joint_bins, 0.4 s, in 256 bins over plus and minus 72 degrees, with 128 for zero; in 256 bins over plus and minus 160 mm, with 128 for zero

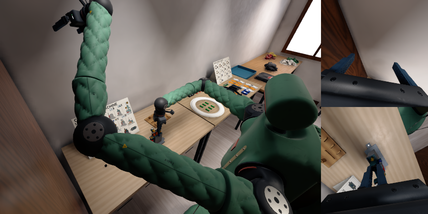R joints 77 48 -81 124 -99 94 24, 626 -153 167, 0 0 -100, -77 64 0, 14. L joints 109 18 -67 71 42 -90 37, 1007 77 788, 87 18 -47, 7 -97 -24, 110. Torso joints 747. Base. Camera 297 570 950, 33 -73 -60, -89 -46 6

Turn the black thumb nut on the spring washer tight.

128 128 128 128 128 128 128 67 128 128 128 128 128 128 128 255 128 128 128 128
